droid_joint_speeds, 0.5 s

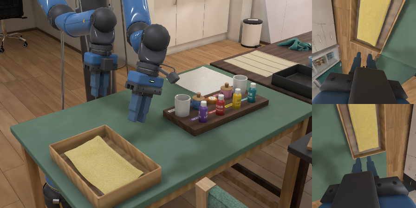R joints -44 52 54 -12 -101 -4, 575 201 973, 21 -9 -97, 69 -69 21, 20. L joints 18 43 69 17 -94 -147, 719 347 971, 37 -20 -91, -65 65 -40, 20. Torso joints 666. Base. Camera 1575 510 1458, -88 -11 -46, -12 99 -1

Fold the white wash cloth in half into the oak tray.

[0.00, 0.00, 0.01, 0.00, 0.00, 0.00, 0.79, 0.00, 0.00, 0.01, 0.00, 0.00, 0.00, 0.78, 0.000, 0.000, 0.000, 0.229]
